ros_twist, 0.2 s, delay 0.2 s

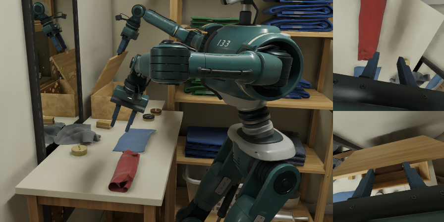R 355 -681 315, 40 -17 -90, -37 -93 1, 60. L 429 -10 161, 32 -12 -94, 91 -23 34, 38. Base. Camera 527 1046 542, -22 -93 -30, -97 22 2

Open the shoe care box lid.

right_twist: {linear: {x: 0.020, y: -0.009, z: 0.012}, angular: {x: 0.00, y: -0.02, z: 0.03}}
right_gripper: {position: 0.057}
left_twist: {linear: {x: 0.000, y: 0.000, z: 0.000}, angular: {x: 0.00, y: 0.00, z: 0.00}}
left_gripper: {position: 0.038}
cmd_vel: {linear: {x: 0.000, y: 0.000}, angular: {z: 0.00}}
